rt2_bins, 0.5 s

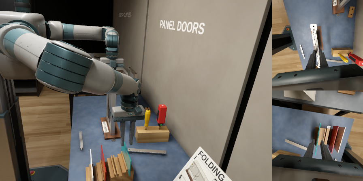R 492 -391 173, 0 0 -100, -100 -2 0, 26. L 476 -13 296, 0 -5 -100, 100 2 0, 13. Base. Camera 318 -1051 676, 27 90 -35, 96 -26 8

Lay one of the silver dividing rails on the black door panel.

0 128 128 128 128 128 128 203 128 128 127 126 127 128 255 128 128 128
